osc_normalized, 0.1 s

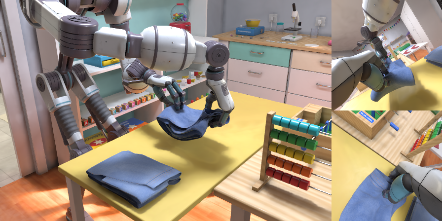R 796 -35 136, -55 2 -84, 84 -4 -55, 9, tips 24 45 152, 30 74 154, 6 74 153. L 635 -31 138, 58 -3 -82, -82 4 -58, 4, tips 21 -50 151, 29 -75 154, 6 -74 154. Base. Camera 1359 -1006 635, -57 72 -39, 79 61 -2

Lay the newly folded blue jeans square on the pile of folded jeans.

[0.000, 0.000, 0.000, 0.000, 0.000, 0.000, 1.00, 0.000, 0.000, 0.000, 0.000, 0.000, 0.000, 0.000, 0.000, 0.000, 0.000, 0.000, 0.000, 0.000, 0.000, 0.000, 1.00, 0.000, 0.000, 0.000, 0.000, 0.000, 0.000, 0.000, 0.000, 0.000, -0.004, -0.110, 0.000]
